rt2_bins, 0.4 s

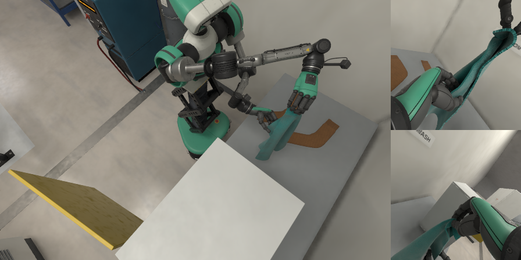R 581 -76 1342, 15 -39 -91, 34 -84 42, 0, tips 14 45 122, 19 58 125, 4 56 125, -12 52 122, -27 54 110. L 546 -101 1156, 86 -44 -28, -46 -89 0, 20, tips 15 -28 124, 21 -64 125, 4 -62 125, -12 -62 122, -28 -64 109. Base. Camera 544 -589 1993, -30 27 -91, 75 66 -5

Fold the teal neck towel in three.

0 128 128 128 128 128 128 255 128 128 128 128 128 128 128 128 128 128 128 128 128 128 128 128 128 128 128 128 128 237 128 124 128 128 132 128 128 133 128 128 133 128 128 132 128 128 128 128
